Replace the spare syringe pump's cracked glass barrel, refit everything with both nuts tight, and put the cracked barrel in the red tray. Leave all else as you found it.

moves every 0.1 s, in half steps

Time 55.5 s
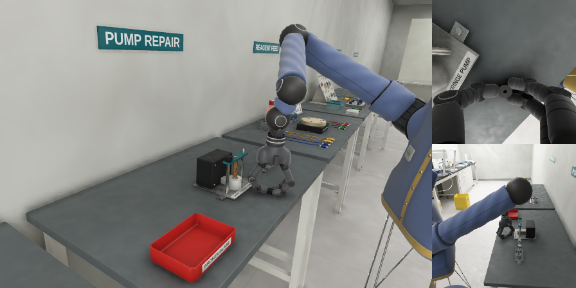C519 R553618476500600501600500497014t500480658i515516660m485516660e583489570

Rt500498500i500503500m500502500
Rt500497499i500504499m500503499
Rt500495500i500507499m500506499
Rt500494501i500507500m500507500
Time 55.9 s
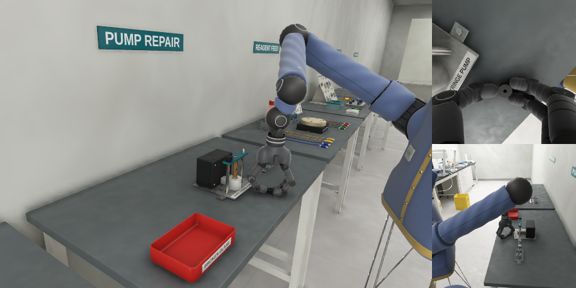C519 R553618476500600501600500497021t500477658i515520660m485519659e583489570

Rt500498500i500504500
Rt500500501m500502500
Rt500501500
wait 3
R501486498
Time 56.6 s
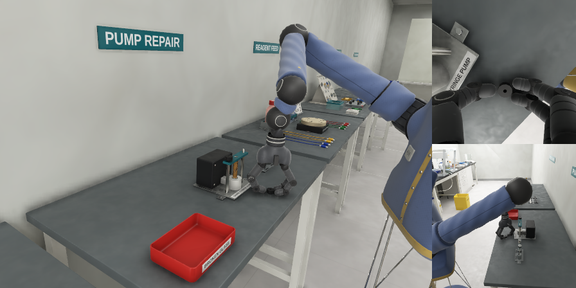C519 R553618476500600501600500497028t500474658i515525660m485524660e583489570

R501472498
R501454498e518474504
R501442498e522466504
R499432497501508498500e524466505
